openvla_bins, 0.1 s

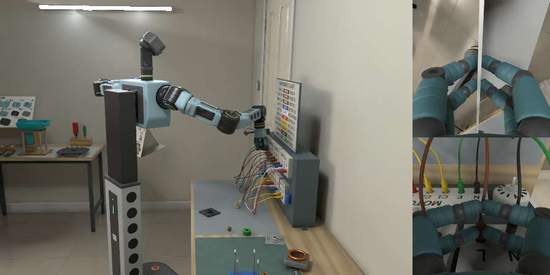R 301 77 2008, 10 97 21, -6 -21 98, 0, tips 19 -5 109, 19 7 109, -19 9 109, -19 -10 109. L -461 -165 2464, -21 98 5, 77 13 62, 0, tips 18 4 129, 19 -8 129, -19 -9 130, -19 3 129. Base. Camera 713, 1 -98 -21

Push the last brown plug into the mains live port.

125 128 128 128 128 128 0 128 128 128 128 128 128 128 128 128 128 128 128 128 128 128 128 128 128 0 128 128 128 128 128 128 128 128 128 128 128 128 128 128 128
